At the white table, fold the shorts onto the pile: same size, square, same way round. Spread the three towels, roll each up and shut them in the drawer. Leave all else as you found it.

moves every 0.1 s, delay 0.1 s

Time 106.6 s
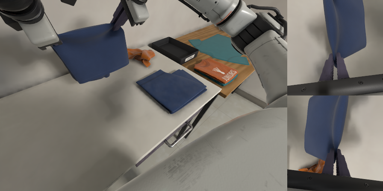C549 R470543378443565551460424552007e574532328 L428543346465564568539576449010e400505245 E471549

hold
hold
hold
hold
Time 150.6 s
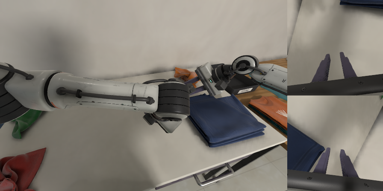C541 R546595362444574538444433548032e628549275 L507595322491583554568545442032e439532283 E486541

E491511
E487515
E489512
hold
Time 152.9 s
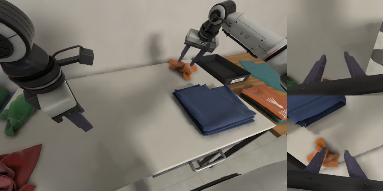C545 R558580394490590542404480519058e602543305 L452578297498599514561512421058e387528255 E483545

R512491520504496487500 L466490483491503499500e484492475
R509493514503497491500 L476492487493502500500e490493483
R505497508502498495500 L488496493e496495492
R502499503501500498503 L496499498499500501503
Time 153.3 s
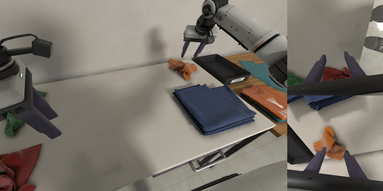C545 R564576403505589546401499512058e595539309 L437573289501600501557500418058e379525244 E483545

hold
hold
hold
hold
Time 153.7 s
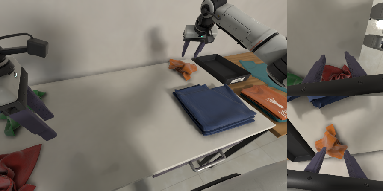C545 R564576404506588547401500512061e595539310 L436573289500600500557500418061e379525243 E483545

hold
hold
R503509497500498500497
R507518494499496500500
R510525492499494499500
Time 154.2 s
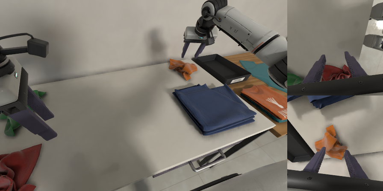C545 R565578403505588547401501511061e596540309 L436573289500600500557500418061e379525243 E483545

R510528492500493499500
R509531494500492499497
R508531496499492499497
R507531498499492499497
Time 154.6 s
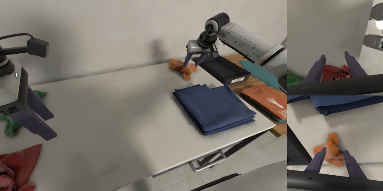C545 R569592400501588547400502498055e604546304 L436573289500600500557500418061e379525243 E483545

R507530499500493498497
R506530500500493498497
R505529502500493499497
R503529506499496500497
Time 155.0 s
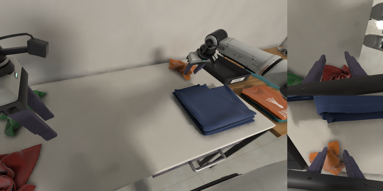C545 R572605400498589546401505487049e606551301 L436573289500600500557500418061e379525243 E483545

R501527509500498500497
R499522511500499500497
R499516510500500500496
R499508506
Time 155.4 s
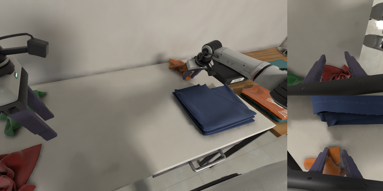C545 R572614404497589546401504485042e603553303 L436573289500600500557500418061e379525243 E483545

hold
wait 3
R500501500
R500502501
R500503501
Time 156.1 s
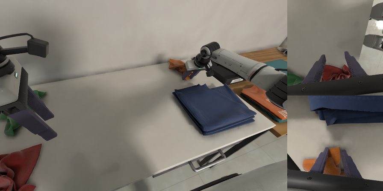C545 R572616405497589546401505486042e601554304 L436573289500600500557500418061e379525243 E483545

R500502501
R500502501
R500503502
R501503502500500500497
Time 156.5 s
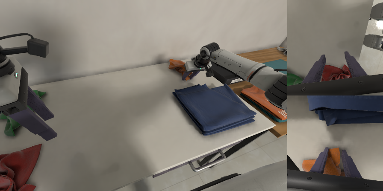C544 R572617405497589546401504486042e601555304 L436573289500600500557500418061e379525244 E483545

R502503502 L500500501
R504503502
R505503502
R506502502
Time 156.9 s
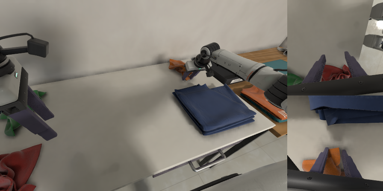C544 R573617406497589546401504485039e601555304 L436573289500600500557500418061e379525244 E483545

R507503501500501499497
R507503502
R507503501500500499497
R507503501
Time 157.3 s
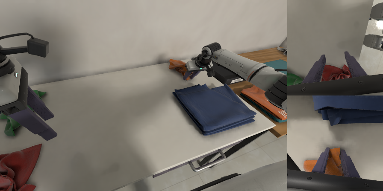C544 R574617406497589546401504486036e601555304 L436573289500600500557500418061e379525244 E483545

R507503501500500499497
R507503501
R506503501500501499497
hold
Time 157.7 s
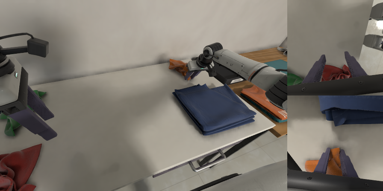C544 R576617406496589546401504485028e602555304 L436573289500600500557500418061e379525244 E483545

R503503501500501499497
hold
R503504501500500499497
hold
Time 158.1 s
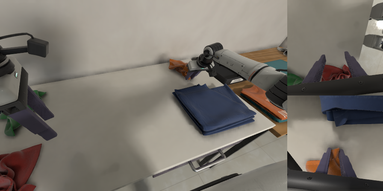C544 R576617406497589546401504486026e601555304 L436573289500600500557500418061e379525244 E483545

R503503501500500499497
hold
R502503501500501499497
R502504501
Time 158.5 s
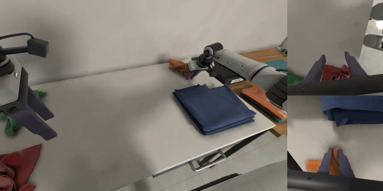C544 R576617407497589546401504485020e601555304 L436573289500600500557500418061e379525244 E483545

R502504500500500499497
hold
R502503500500500499497
R502504501
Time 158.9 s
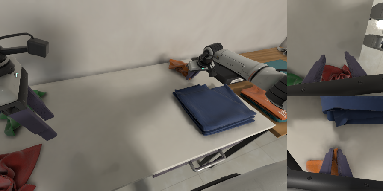C544 R576617407497589546401504486012e602555304 L436573289500600500557500418061e379525244 E483545

R502504501500500500497
hold
R502504500499500499497
hold
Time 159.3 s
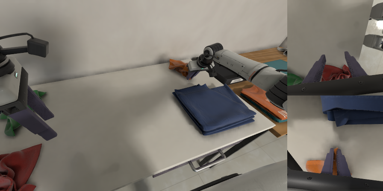C544 R576617407497588546401504485010e602555304 L436573289500600500557500418061e379525244 E483545

hold
hold
R501505501
hold
R502504501
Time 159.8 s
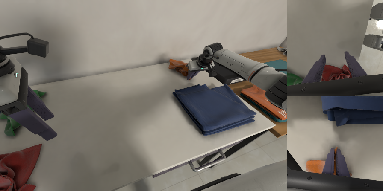C544 R576617407497589546401505485006e601555304 L436573289500600500557500418061e379525244 E483545

hold
hold
R501490498500500501500
R501477496
R497462494501499503497
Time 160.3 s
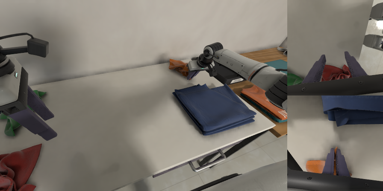C545 R577616406497589545401504485006e602554304 L436573289500600500557500418061e379525243 E483545

R494455492501498503500
R492452494502497503500
R489453496503496502500
R485453496504496502500
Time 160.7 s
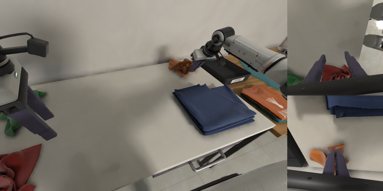C544 R575597403492588547402501483005e606548302 L436573289500600500557500418061e379525244 E483545

R481454496505496502500
R479455495505496501507
R477455495505496501500
R475456494504496501500
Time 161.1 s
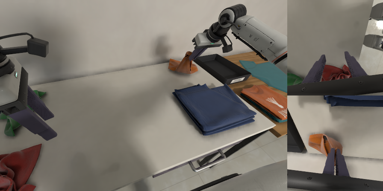C545 R567577401488584553403500477005e607543302 L436573289500600500557500418061e379525244 E483545

R474457494504496501500
R473458493505495502500
R473460492505495502500
R473461491505494502500
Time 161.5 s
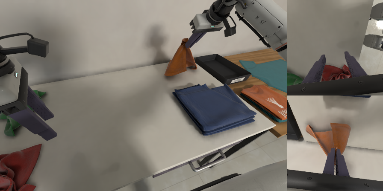C545 R556558399483580558404500471005e605538304 L436573289500600500557500418061e379525243 E483545

R471461490505493502500
R470462488505493502500
R469462487505493503500
R468463485504493503500
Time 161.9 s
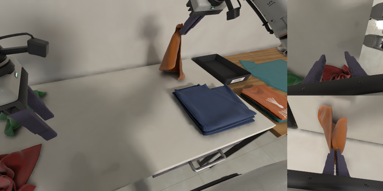C545 R544541394475575561407500462005e601533306 L436573289500600500557500418061e379525243 E483545

R467464484504493503500
R466465483505493502500
R466466482505493502500
R465468481505493503500
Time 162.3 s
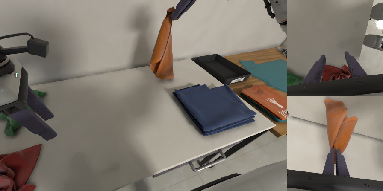C545 R528524386465569563412500452005e594527309 L436573289500600500557500418061e379525243 E483545

R465470481505493503500
R465473480505493503500e490488502
R465475479505492503500
R466477478504492503500
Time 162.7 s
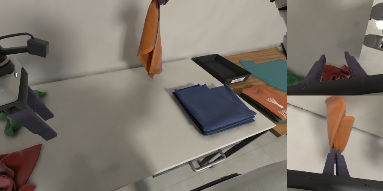C545 R512511377456563564418500443005e589521310 L436573289500600500557500418061e379525244 E483545

R466478477503491503500
R466479474503491503500
R466480471503491503500
R466481469503491503500
